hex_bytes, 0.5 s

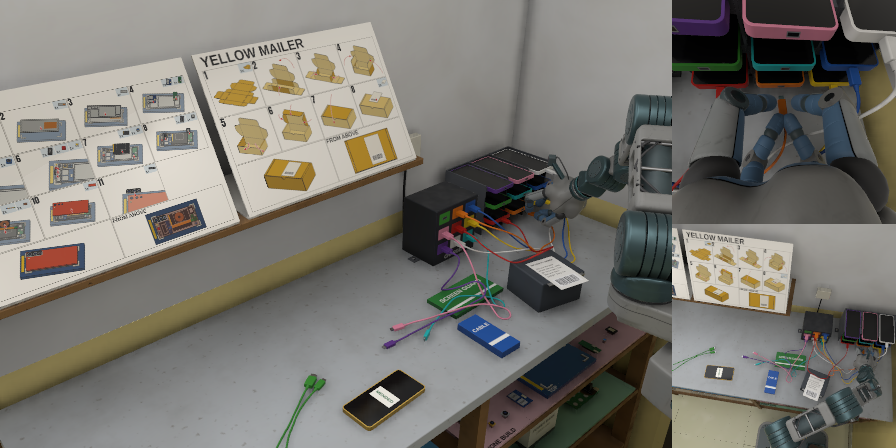R 524 796 1547, -33 69 65, 91 41 3, 17, tips 0 -26 157, 26 0 158, 0 9 156, -9 0 156. Base. Camera 854, -1 47 88, 100 1 0

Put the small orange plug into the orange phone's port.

8487988917F484E817FCD800800800800800800800800800800800800800800800
